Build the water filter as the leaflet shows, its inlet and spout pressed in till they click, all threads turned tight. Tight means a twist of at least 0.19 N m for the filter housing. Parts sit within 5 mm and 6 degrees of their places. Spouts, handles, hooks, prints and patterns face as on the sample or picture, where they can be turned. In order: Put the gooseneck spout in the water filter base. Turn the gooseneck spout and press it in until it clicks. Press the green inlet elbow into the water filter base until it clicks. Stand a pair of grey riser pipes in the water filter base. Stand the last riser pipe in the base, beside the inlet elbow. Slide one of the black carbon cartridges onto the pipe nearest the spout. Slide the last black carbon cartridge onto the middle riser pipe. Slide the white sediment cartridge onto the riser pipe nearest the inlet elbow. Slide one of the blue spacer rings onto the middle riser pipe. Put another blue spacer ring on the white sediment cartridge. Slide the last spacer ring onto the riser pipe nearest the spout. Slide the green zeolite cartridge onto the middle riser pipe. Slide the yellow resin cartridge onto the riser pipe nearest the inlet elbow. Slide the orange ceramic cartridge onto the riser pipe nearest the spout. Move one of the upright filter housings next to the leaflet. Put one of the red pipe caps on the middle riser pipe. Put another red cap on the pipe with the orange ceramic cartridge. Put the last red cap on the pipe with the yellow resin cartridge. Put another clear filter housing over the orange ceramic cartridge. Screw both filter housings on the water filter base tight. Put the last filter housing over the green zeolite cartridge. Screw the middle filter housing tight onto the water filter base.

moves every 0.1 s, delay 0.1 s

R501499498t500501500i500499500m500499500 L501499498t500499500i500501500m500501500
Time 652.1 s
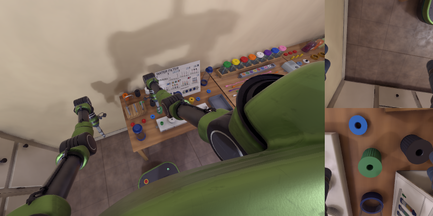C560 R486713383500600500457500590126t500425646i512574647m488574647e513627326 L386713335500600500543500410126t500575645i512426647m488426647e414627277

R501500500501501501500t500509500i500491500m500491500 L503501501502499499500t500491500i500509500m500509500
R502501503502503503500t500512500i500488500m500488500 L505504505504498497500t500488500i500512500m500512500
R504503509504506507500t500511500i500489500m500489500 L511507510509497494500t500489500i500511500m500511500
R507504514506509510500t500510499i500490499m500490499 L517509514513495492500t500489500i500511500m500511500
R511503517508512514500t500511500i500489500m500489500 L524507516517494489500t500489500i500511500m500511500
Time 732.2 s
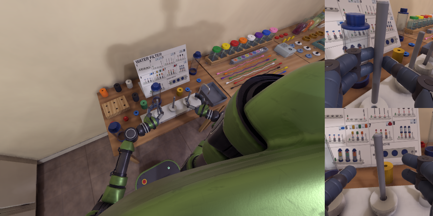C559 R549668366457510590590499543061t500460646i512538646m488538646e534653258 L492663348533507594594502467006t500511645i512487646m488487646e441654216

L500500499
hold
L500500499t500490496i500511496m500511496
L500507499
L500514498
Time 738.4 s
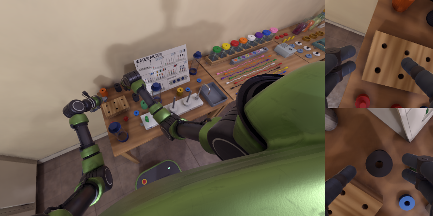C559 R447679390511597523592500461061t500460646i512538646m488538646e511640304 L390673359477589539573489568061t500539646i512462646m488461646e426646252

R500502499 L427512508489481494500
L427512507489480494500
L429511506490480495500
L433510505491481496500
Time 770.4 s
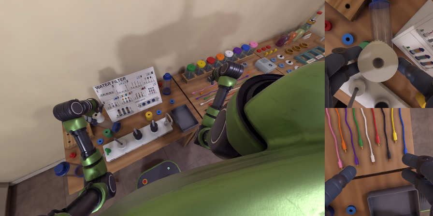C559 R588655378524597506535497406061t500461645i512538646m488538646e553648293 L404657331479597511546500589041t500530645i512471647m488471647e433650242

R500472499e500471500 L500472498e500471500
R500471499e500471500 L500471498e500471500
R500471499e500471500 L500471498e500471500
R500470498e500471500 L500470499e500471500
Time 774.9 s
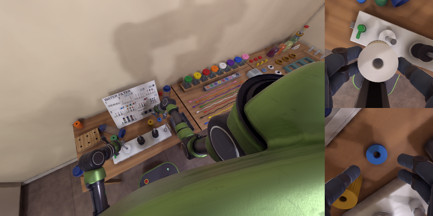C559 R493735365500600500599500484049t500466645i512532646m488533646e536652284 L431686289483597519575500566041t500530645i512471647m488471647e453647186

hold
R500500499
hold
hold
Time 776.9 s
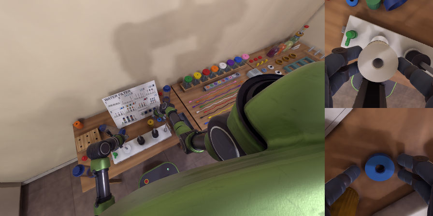C559 R493746365500600500599500485049t500466645i512532646m488533646e534651289 L433692299483597516575502566041t500530645i512471647m488471646e448651195

L500534503
L500544502
L501552500t500486497m500513497
L501554499
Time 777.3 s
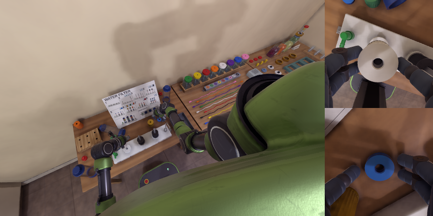C559 R493746365500600500599500485049t500466645i512532646m488533646e534651289 L432704300483597516575502566041t500530645i512471647m488471646e447651195

L501552498
L500545499
L500535499
L500524499
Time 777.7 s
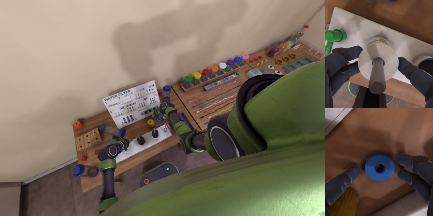C559 R493746365500600500599500485049t500466645i512532646m488533646e534651289 L433720300483597516575502566042t500530645i512471647m488472646e447651196

L500514499
hold
hold
hold
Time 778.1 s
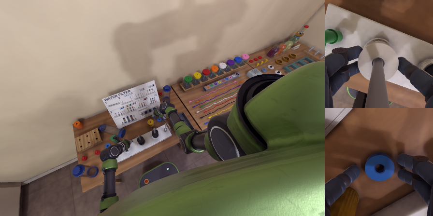C559 R493746365500600500599500485049t500466645i512532646m488533646e534651289 L432723300483597517575502566041t500530645i512471647m488472646e447651197

hold
R500500500t500505500i500495500m500495500 Lt500493499i500507499m500506499
R500501499499499500500 L501498499t500501500i500501500m500501500
R500501499t500505500 L501489499t500502500i500498500m500498500
Rt500505500i500495500m500496500 L499479500500499500500t500503500i500497500m500497500
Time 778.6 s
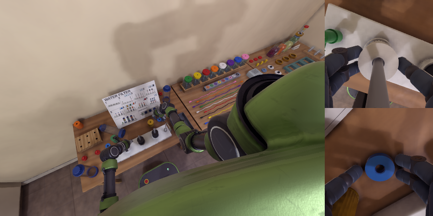C559 R493746365500600500599500486041t500470646i512528646m488529646e534651290 L433723300483597516575502566045t500532645i512470647m488471647e447651196

R500500499t500505500i500496500m500496500 L494471504500494498500t500503500i500496500m500496500
Rt500505500i500496500m500496500 L486471508499487496500t500507500i500492500m500492500
Rt500505500i500496500m500496500 L474480511498482495500
R500499499t500500499i500496500m500496500 L464492512498478494500i500495500
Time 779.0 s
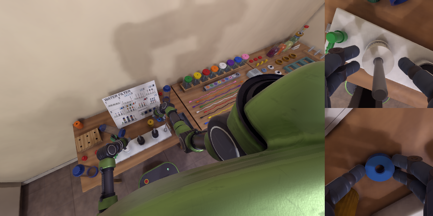C559 R492746365500600500599500486034t500474646i512525646m488525646e534651290 L429714302484598514568500574057t500538645i512463647m488464647e448651198

R501490500t500505498i500497499m500497499 L455503511498476494500
R501479500500499500500t500510497i500494498m500494498 L449511508499475494500
R499462499500497501500t500515496i500492498m500492498 L444515506499475494500
R496449495500494501500i500491498m500491498 L442518503499475494500
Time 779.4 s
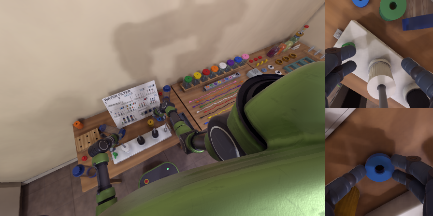C559 R493741365500600499599500487031t500476645i512524646m488525646e535651287 L414717305488599508546498589060t500539645i512462647m488462647e448653206

R490442485500490500500i500490497 L441521502499476494500
R482442476500486500500t500511497m500489497 L443525502499476494500
R476445466500484499500 L448532503498477494500
R471449461500482500500 L457538505497479494500
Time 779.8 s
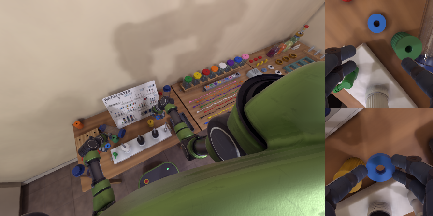C559 R488724360499600500600501499031t500476645i512524646m488525646e537653280 L397724307494600504521497598060t500539645i512462647m488462647e444654217

R469453457500482499500 L473539505497484495500
R468455455500481500500 L487535505497490496500
R468456453499481500500 L497523502498495497500
R468457451499481500500
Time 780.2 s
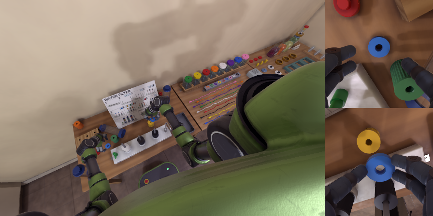C559 R478709346500600500598500519031t500476645i512524646m488525646e538654274 L390736309499600500507500600060t500539645i512462647m488462647e438654224

R469459450499480500500
R469461449499479500500 L501500500
R470464447499478501500
R471469446499478501500
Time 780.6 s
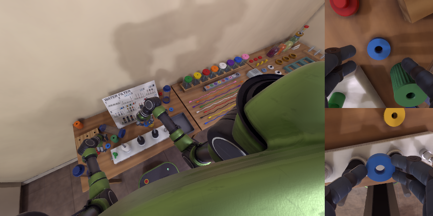C559 R467697331500600500591499541031t500476645i512524646m488525646e538654272 L390737309500600500507500600060t500539645i512462647m488462647e438654225

R474480448499478501500
R479492452499479500500
R485504463499482500500
R491511475499486500500
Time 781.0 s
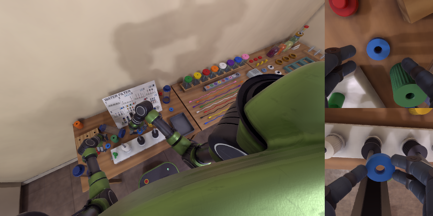C559 R460692316500600500580500560031t500476645i512524646m488525646e538654271 L390737309500600500507500600060t500539645i512462647m488462647e438654225

R496510487500491500500
R499506494
hold
hold
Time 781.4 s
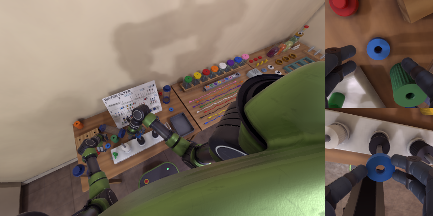C559 R458695313500600500575500566031t500476645i512524646m488525646e537654271 L390737309500600500507500600060t500539645i512462647m488462647e438654225

R501500499
hold
R501501499 L501501499t500496500i500504500m500504500
R500505499501500498500 L500509499500499500500t500495500i500505500m500505500
R500509499502500496500 L500518500t500499500i500501500m500501500
R500512499 L500524500t500495499i500504499m500504499
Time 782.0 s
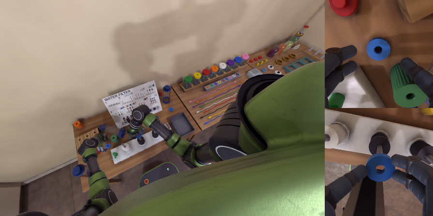C559 R458696313501600500575499566031t500476645i512524646m488525646e537654271 L390738309500600500506500600054t500536645i512465647m488465647e437654226

R501514499 L500525500t500499500i500501500m500501500
R501517499 L501518499t500494499i500505499m500505499
R501521499 L501510499t500500501i500500501m500500501
R502529499 L501503499i500501500
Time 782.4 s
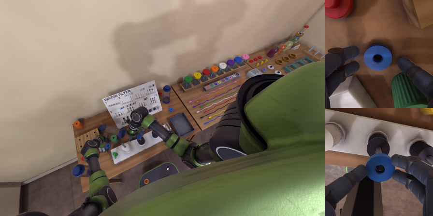C559 R458701313504600501575496566031t500476645i512524646m488525646e537654271 L390745309500600500506500600048t500533645i512467646m488468646e436653228

R501535499 Li500499500m500499500
R502538499 Lt500501500
R501536499
R501529499
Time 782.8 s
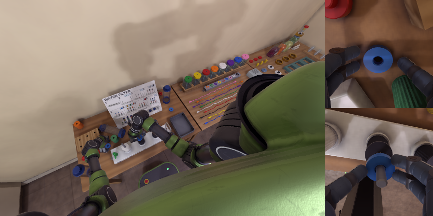C559 R458711313504600501575496566031t500476645i512524646m488525646e537654270 L390746309500600500506500600050t500534646i512467646m488467646e435653228

R501521499
R501512499
R501506499
hold
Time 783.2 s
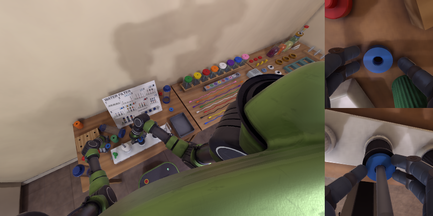C559 R458718312504600501575496566031t500476645i512524646m488525646e537654270 L390746309500600500506500600050t500534646i512467646m488467646e436653228

hold
hold
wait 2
R501501499t500508498i500492498m500492498 L501500500t500496500i500504500m500504500
R501498499t500503499i500497499m500497499 Lt500495500i500505500
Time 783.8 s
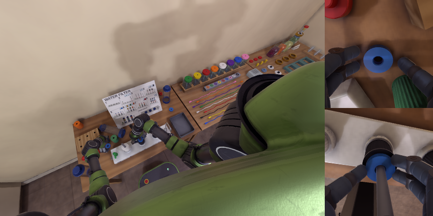C559 R458718313504600502575496566031t500476645i512524646m488525646e537654271 L390746309500600500506500600049t500534646i512467646m488467646e435653229

R501489499t500499500i500501500m500501500 Lt500495500m500505500
R500479501501501500500t500498500i500502500m500502500 L500500500t500495500i500505500m500505500
R496470511501507501500t500497500i500503500m500503500 Lt500495500i500505500m500505500
R493469523501514502500t500496500i500504500m500504500 Lt500495500i500505500m500504500
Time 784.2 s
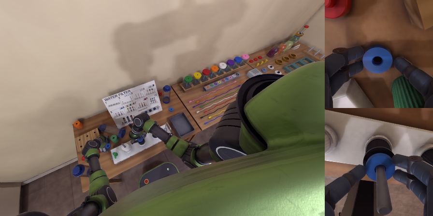C559 R458713313504600502576496565036t500474645i512526646m488527646e538654270 L390746309500600500506500600037t500528646i512473646m488473646e435653229

R496475537500520503500t500492500i500507500m500506500 Lt500495500i500505500m500504500
R503483545500523504500 L501498499t500499500i500505500m500504500
R516494550500525504500 L500489499t500497499i500501500m500501500
R527501553500526503500 L500478497t500492498i500504499m500504499
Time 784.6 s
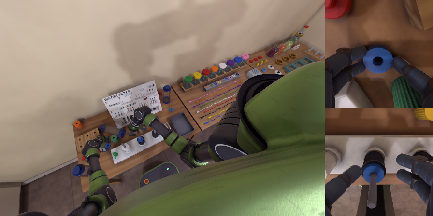C559 R458707326500600501589499546049t500467645i512532646m488532646e536654273 L390746309500600500506500600033t500526646i512476647m488476647e436653228

R539507553500526503500 L501461494500503500500t500486496i500508498m500507498
R546511553500525503500 L504447491500506500500t500486495i500510497m500509497
R551514551500524503500 L514439490500510500500t500486496i500512497m500511497
R553516551501524502500 L525437491500513501500t500487496
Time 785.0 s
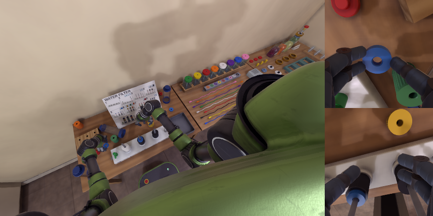C559 R471710342497600501598503520050t500466645i512533646m488533646e538654273 L391732307500600500511500599031t500523645i512475647m488475646e440654223

R554517550501524502500 L536438492500515500500t500488496i500512496m500512497
R554517549501524502500 L543440494499516500500
R555517549501524502500 L546442494499517500500
R555518548501524502500 L548444494499518500500
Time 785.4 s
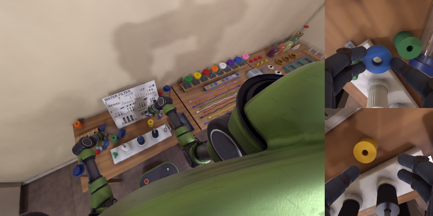C559 R488715358495600502600505494050t500466645i512533646m488533646e539653276 L402713305499600500527500596030t500524645i512476646m488476646e445654215

R555519548501523501500 L551446493500519500500
R554520547501523501500 L553450493500519499500
R553521548501523501500 L556459492500520499500
R551524547500523500500 L557470492500520499500
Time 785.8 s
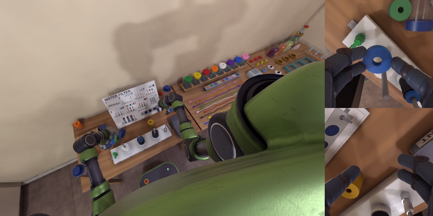C559 R505722373494600503595507469050t500466645i512533646m488533646e539653282 L418697303499600500546500589030t500524645i512476646m488476646e447653209

R547528547499521498500 L549487492500518499500
R540532543498519497500 L537500493500515499500
R528532534497515495500 L522506495
R517529523497511495500
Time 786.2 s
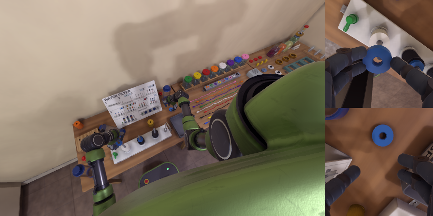C559 R518732387496600502586504450050t500466645i512533646m488533646e540650295 L431694301499600500561500579030t500524645i512476646m488476646e446653205

R508519512
hold
hold
hold
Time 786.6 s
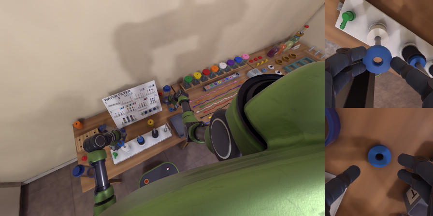C559 R521737390499600500584501445050t500466645i512533646m488533646e540648300 L432695300500600500562500579030t500524645i512476646m488476646e447653204

hold
hold
R500510500 L500506500499501500500
R500519501500500499500 L500513500499501501500
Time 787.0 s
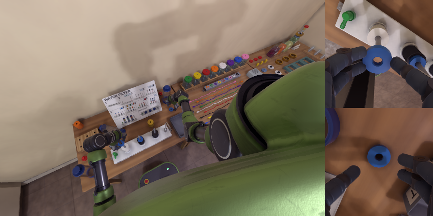C559 R520737390499600500584501445050t500466645i512533646m488533646e540648301 L432695300500600500562500579030t500524645i512476646m488476646e446653205

R500526501 L500518500
R500525500 L500520499
R500518499 L499526499
L499533499500500500500
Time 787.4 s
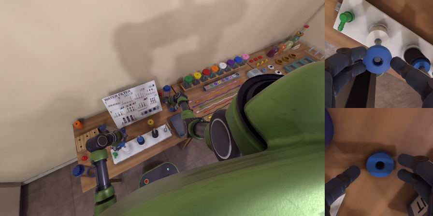C559 R521745390500600500584500445050t500466645i512533646m488533646e539645306 L432701301499600499562501578030t500524645i512476646m488476646e446653204

R500503499500501500500 L499540499
L500542498
L500536499
R500499499500500500500 L500527499
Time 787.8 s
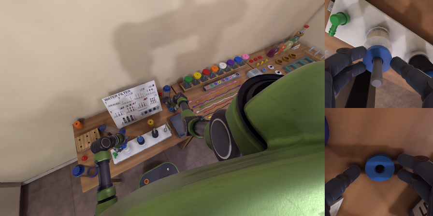C559 R520746390500600500583500444050t500466645i512533646m488533646e539645307 L432714301499600499562501578030t500524645i512476646m488476646e446653205

L500516499
hold
hold
hold
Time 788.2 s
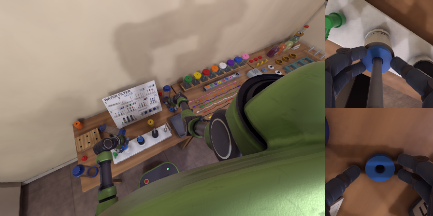C559 R520746390500600500583500445050t500466645i512533646m488533646e539645307 L432718301499600499562501578030t500524645i512476646m488476646e446653205

hold
R499500499t500504500i500495500m500495500 Lt500494499i500506499m500506499
L500497499t500499500i500500501m500500501
Rt500504500 L500488499t500501500i500498500m500498500
Rt500504500i500495500m500495500 L498478500500501500500t500502500i500497500m500497500
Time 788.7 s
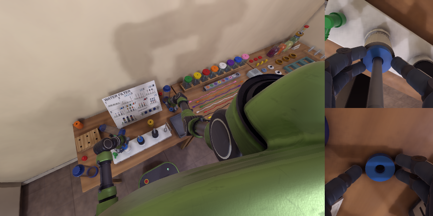C559 R520746390500600500583500445042t500469645i512529646m488529646e539645307 L432717301499600499562501578033t500525646i512475647m488475647e446653205

Rt500504500i500496500m500495500 L489475506499507501500t500504499i500497499m500496499
Rt500504500i500496500m500495500 L480479513498514502500t500508500i500492500m500492500
R500500498t500504500i500496500m500495500 L472489518497521502500t500513500i500488500m500488500
R500498499t500499500i500496500m500499500 L470498520497525502500
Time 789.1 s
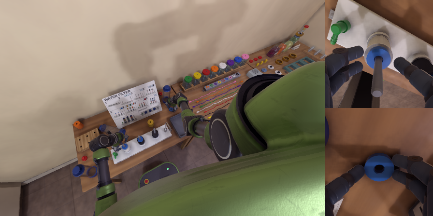C559 R520746391500600500583500445035t500473645i512525646m488524647e539645308 L427711304497600498571504570048t500533645i512468647m488468647e445654211

R499489498t500501500i500499500 L470505520498526501500m500494500
R498478495500499501500t500506499i500497499m500496499 L471508519499526500500
R494462487t500512497i500494498m500492498 L473510517500526499500
R489451478501497501500i500493498m500491498 L474511516500527499500
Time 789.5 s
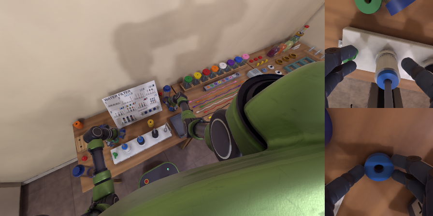C560 R520741389500600500584500445033t500474645i512524646m488524647e540647301 L419713310496600497588505548060t500539645i512462647m488462647e440654224

R481446469501495501500t500511497i500492498 L475512515500527499500
R474446462500493500500t500511497i500491498m500490497 L475513516500527499500
R469448458499492499500 L475513516500526498500
R465451456499491499500t500512497i500490498m500489497 L476514516501526498500
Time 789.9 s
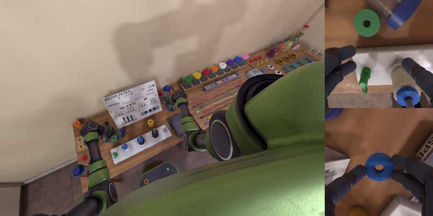C559 R513725380499600501587501450032t500475645i512524646m488523646e539652286 L411717316497600498598504520060t500539645i512462647m488462647e434652236

R463453455499491499500i500490497 L478515514501526498500
R463455454499490500500 L482516511501524498500
R463455453499490500500 L487515508500521498500
R464456451499490500500 L492513504500516498500
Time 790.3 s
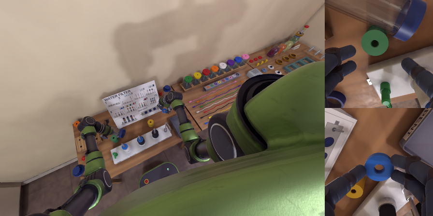C559 R501710366500600500591500460031t500474645i512523646m488523646e540654275 L405722320499600500600501494060t500539645i512462647m488462647e428648246

R465457450500490500500 L496509502500510499500
R467459448500490500500
R471463444500489501500
R476468440499489501500
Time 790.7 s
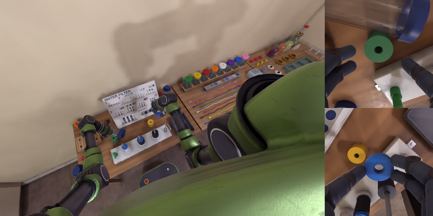C559 R490697350501600501595500470031t500474645i512523646m488523646e542654266 L404725321500600499599500485060t500539645i512462647m488462647e426647250

R484478436499489501500
R490487437499489501500
R496500447499491500500
R499509462499493500500
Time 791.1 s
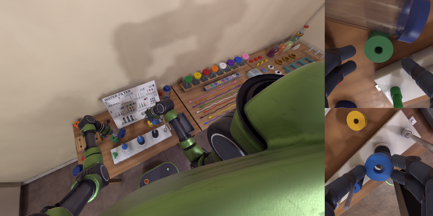C559 R485692331500600500598500481031t500474645i512523646m488523646e549653257 L404725321500600500599500485060t500539645i512462647m488462647e426647250

R500511478
hold
R500503496500499500500
hold
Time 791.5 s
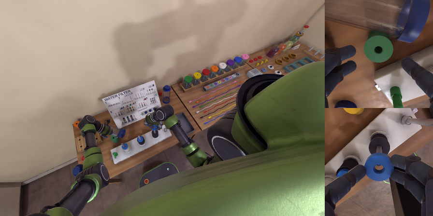C559 R485695326500600500599500485031t500474645i512523646m488523646e551653254 L403725321500600499599500485060t500539645i512462647m488462647e426647250

L500499499
hold
R501501499500500501500 L501500499
R502505498500500502500 L501505499
R502510498500500504500 L501512498501500499500
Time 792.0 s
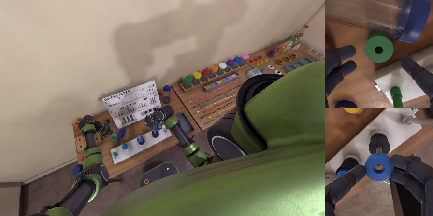C559 R485695326500600500599500485031t500474645i512523646m488523646e551652253 L403725321500600500599500485060t500539645i512462647m488462647e426647250

R502513498 L501520498
R502515498 L501525498
R501518498 L501524499
R500522498 L500520499
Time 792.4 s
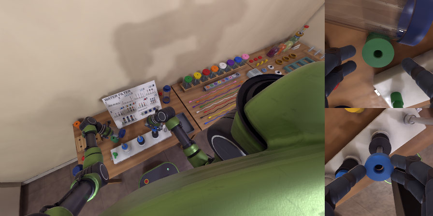C559 R485699326497600500599503485031t500474645i512523646m488523646e552652251 L404731321501600500599499485060t500539645i512462647m488462647e424646252

R500529498 L500512499
R501535499 L501506499
R501537499 L501502499
R501535499
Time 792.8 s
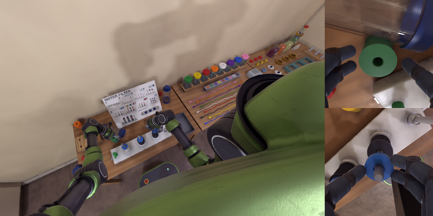C559 R485708325497600500599503485031t500474645i512523646m488522646e553652251 L404735321501600500599499485060t500539645i512462647m488462647e424645253

R501528498
R501520499
R500511499
R500505499
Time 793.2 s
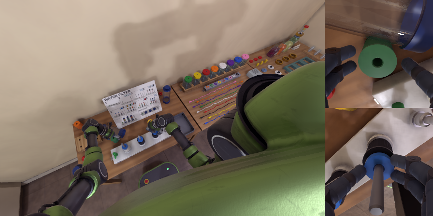C559 R485717325497600500599503485031t500474645i512523646m488522646e552652251 L404735321501600500599500485060t500539645i512462647m488462647e424645253

hold
hold
hold
Rt500507498i500495499m500495499 L500500500t500495500i500505500m500505500
R501498499t500501500i500500501m500500501 L500501501500500501500
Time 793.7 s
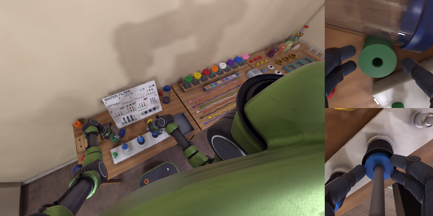C559 R485718326497600500599503485031t500474645i512523646m488522646e552652252 L404736321501600500599499485059t500539645i512462647m488462647e424645253

R501490499t500498500i500502500m500502500 Lt500495500i500505500m500505500
R501480499499500500500t500497500i500503500m500503500 Lt500495500i500505500m500505500
R500474499495504499500t500496499i500504499m500504499 Lt500495500i500505500m500505500
R499471499490508497500t500492500i500508500m500509500 Lt500495500i500505500m500505500
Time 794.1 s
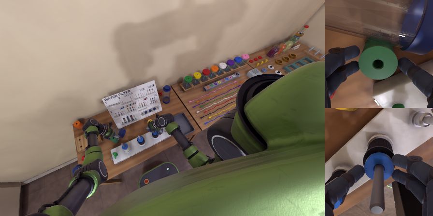C559 R485713325497600499599503484038t500471645i512526646m488525646e552652251 L404736321500600500599500485047t500533645i512468647m488469647e424645254

R498469500486512494500t500490500i500512500m500513500 Lt500495500i500505500m500505500
R497464501485513492500 L500498499t500499500i500501500m500501500
R496457508486509490500t500495500 L501489498499499500500t500494499i500505499m500505499
R494454517488502489500 L504476496499497500500t500488497i500509498m500509498
